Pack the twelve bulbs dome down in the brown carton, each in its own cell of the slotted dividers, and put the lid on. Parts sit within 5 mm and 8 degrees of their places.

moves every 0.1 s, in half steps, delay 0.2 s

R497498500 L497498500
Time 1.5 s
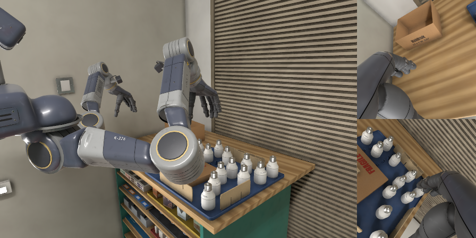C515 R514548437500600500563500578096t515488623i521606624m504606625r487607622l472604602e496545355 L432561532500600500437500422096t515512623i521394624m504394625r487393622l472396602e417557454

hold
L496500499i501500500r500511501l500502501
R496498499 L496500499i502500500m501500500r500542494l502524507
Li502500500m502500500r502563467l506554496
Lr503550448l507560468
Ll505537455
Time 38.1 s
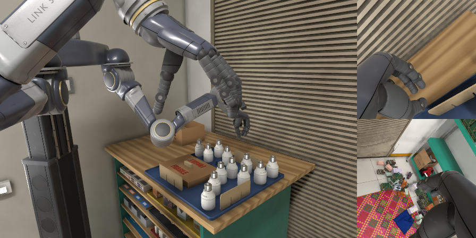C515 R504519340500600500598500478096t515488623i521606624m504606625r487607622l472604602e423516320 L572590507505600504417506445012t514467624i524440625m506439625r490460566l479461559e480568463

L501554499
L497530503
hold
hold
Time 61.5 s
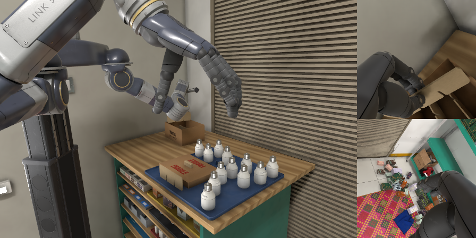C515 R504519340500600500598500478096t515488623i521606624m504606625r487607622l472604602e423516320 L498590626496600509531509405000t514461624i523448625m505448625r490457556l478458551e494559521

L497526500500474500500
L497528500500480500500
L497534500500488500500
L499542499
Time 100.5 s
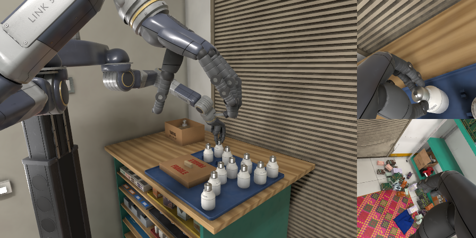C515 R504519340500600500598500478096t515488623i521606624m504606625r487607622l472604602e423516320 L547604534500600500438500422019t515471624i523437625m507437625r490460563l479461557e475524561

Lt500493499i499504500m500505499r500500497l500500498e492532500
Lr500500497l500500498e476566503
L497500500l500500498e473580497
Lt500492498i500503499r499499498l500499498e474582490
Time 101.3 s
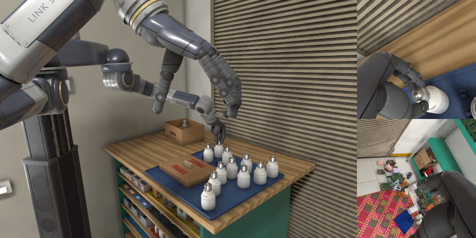C515 R504519340500600500598500478096t515488623i521606624m504606625r487607622l472604602e422516320 L547604533500600500438500422019t515472624i524438626m507437626r490459558l479459552e466548559

Lr500499499e482570463
Lt501489497r500498499e485564457
Le488560454
Lt501490497i499503498m499506498e490556451
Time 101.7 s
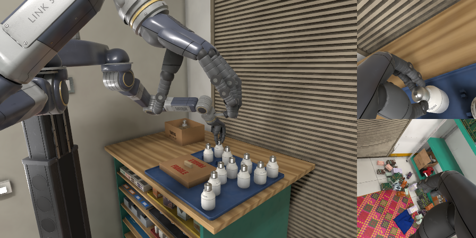C515 R504519340500600500598500478096t515488623i521606624m504606625r487607622l472604602e423516320 L547604534500600500438500422019t515472624i524438626m507437625r490458556l478458551e462563551

Lt500492499i499503499m499505499e492552447
Lt501491498e493546445
Lt500492498m500505498e496542445
Le499538445
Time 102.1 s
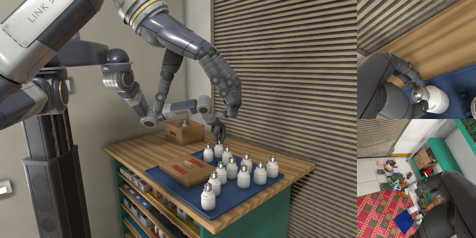C515 R504519340500600500598500478096t515488623i521606624m504606625r487607622l472604602e422516320 L547604533500600500438500422019t515472624i524437625m506437626r490457556l478458551e459575540

Le500532446
Lt501491498e501526448
Le503522449
Le504520450
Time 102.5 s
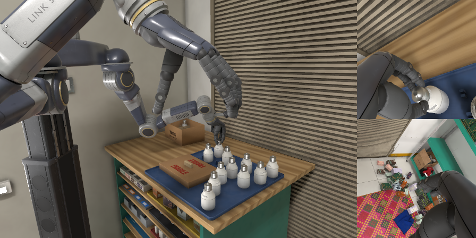C515 R504519340500600500598500478096t515488623i521606624m504606625r487607622l472604602e422516320 L547604533500600500438500422019t515472624i523438625m506437626r490457556l478458551e459582528

Lt500491498e505516453
Le505512456
Le506510457
Le508510459
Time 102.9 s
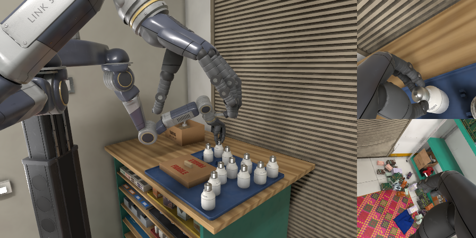C515 R504519340500600500598500478096t515488623i521606624m504606625r487607622l472604602e422516320 L547604533500600500438500422019t515472624i523437625m506437626r490457556l478458551e459586517

Le506508460
Le507504463
L499490501e510500471
L499468501e519494488
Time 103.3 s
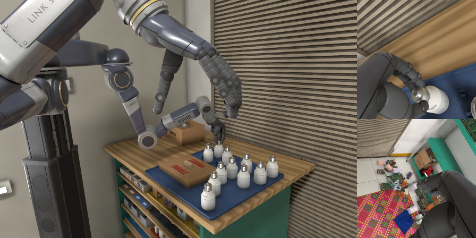C515 R504519340500600500598500478096t515488623i521606624m504606625r487607622l472604602e423516320 L547604533500600500438500422019t515472624i523437625m506437626r490457556l478458551e460588509

L499440501
L499414501
L496402504
L492400515
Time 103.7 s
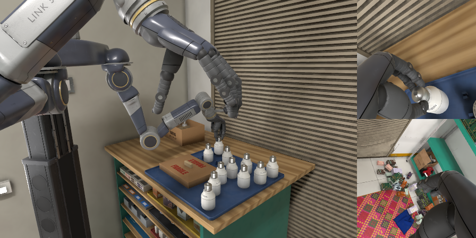C515 R504519340500600500598500478096t515488623i521606624m504606625r487607622l472604602e422516320 L547595533500600500438500422019t515472624i523437625m506437626r490457556l478458551e466586508

L482412532500502500500t500490498i500504499m500506498
L465440560499504501500
L453468582499504501500
L450488592500504500500t500490497
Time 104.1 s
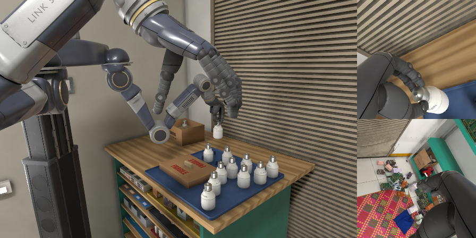C515 R504519340500600500598500478096t515488623i521606624m504606625r487607622l472604602e422516320 L545575538500600500437501423019t515472624i524438625m506437626r490457556l478458551e474580513

L448500593500506500500t500489497i499505499
L448502593500506500500
L450502592500506500500t501489497i499505498
L450502592501506499500
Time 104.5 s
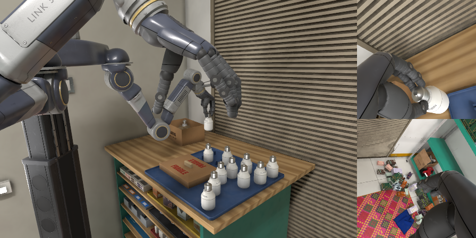C515 R504519340500600500598500478096t515488623i521606624m504606625r487607622l472604602e422516320 L534573558500600500434500425019t515471624i524438626m506437626r490457556l478458551e470581519

L447502592501504499500e481496536
L447502592500504500500
L448502591500506500500
L448502591
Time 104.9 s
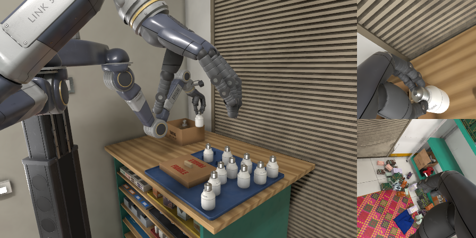C515 R504519340500600500598500478096t515488623i521606624m504606625r487607622l472604602e423516320 L523574578500600500431500428019t515471624i524438625m506437626r490457556l478458551e467580527

L448502591503504500500
L448502591503506500500
L448500591500506500500
L448500591500504500500
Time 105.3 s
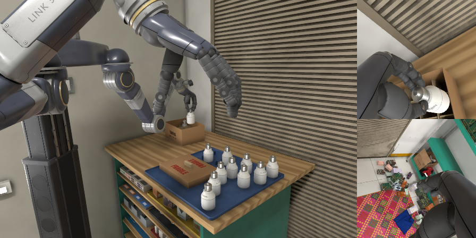C515 R504519340500600500598500478096t515488623i521606624m504606625r487607622l472604602e423516320 L512575598500600500428500431019t515471624i524438625m506437626r490457556l478458551e464576536

L448502591501504499500
L448502591501506499500
L453500582
L462500563501504499500
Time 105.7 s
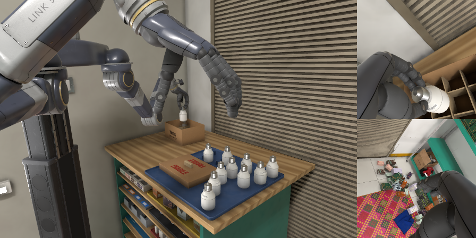C515 R504519340500600500598500478096t515488623i521606624m504606625r487607622l472604602e423516320 L501575619500600500425500434019t515471624i524438625m506437626r490457556l478458551e461568547

L474498541
L485498519501500501500
Lt501491497i499503499
Lt501493498
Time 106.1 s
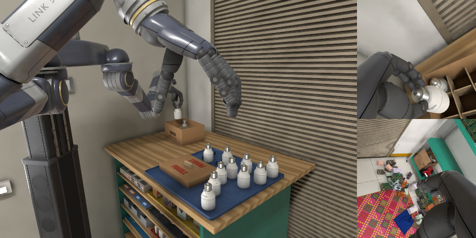C515 R504518340500600500598500478096t515488623i521606624m504606625r487607622l472604602e423516320 L494576631500600500423500436019t515471624i524438625m506437626r490457556l478458551e459563553

hold
L499506499501500499500m500505498
L497526500504500498500
L497546500
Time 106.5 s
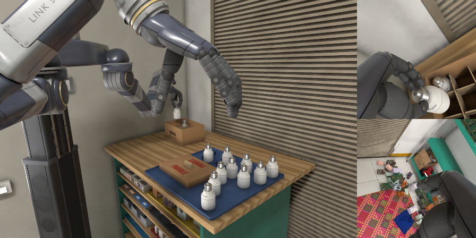C515 R504519340500600500598500478096t515488623i521606624m504606625r487607622l472604602e423516320 L494576631500600500423500436019t515472624i524438625m506438626r490457556l478458551e459563552

L499562499503500500500
L499570499
L497572500
L497566500
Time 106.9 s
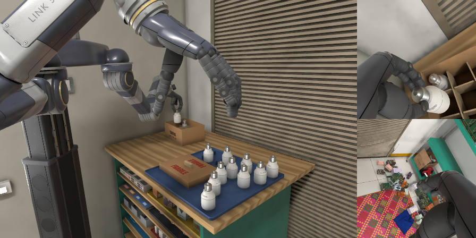C515 R504519340500600500598500478096t515488623i521606624m504606625r487607622l472604602e423516320 L494587631500600502423502436019t515472624i524438625m507438626r490457556l478458551e457569548

L497556500
L499542499
L499530499
L497520497t500495499i500501500m500503499
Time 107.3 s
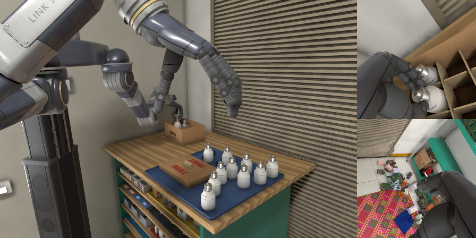C515 R504519340500600500598500478096t515488623i521606624m504606625r487607622l472604602e423516320 L494601632500600502423502436019t515472624i524438625m507438626r490457556l478458551e456573544

L497508500500500500500t500499500i500501500m500501500
L497500500t500501500i500499500m500499500
Lt500503500i500497500m500497500
Lt500504500i500496500m500496500
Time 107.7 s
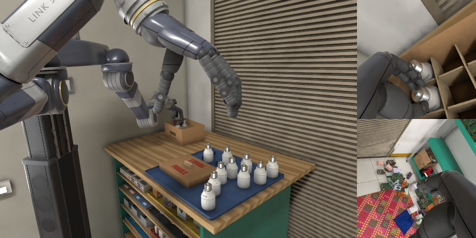C515 R504519340500600500598500478096t515488623i521606624m504606625r487607622l472604602e423516320 L494604632500600502423502436021t515473624i524437625m507437626r490457556l478458551e456573544

Lt500503500
Lt500501500i500498500m500496500r500501502l500501502
Lt500499500i500498500r500502506l500501503
Lr500501505l501503504
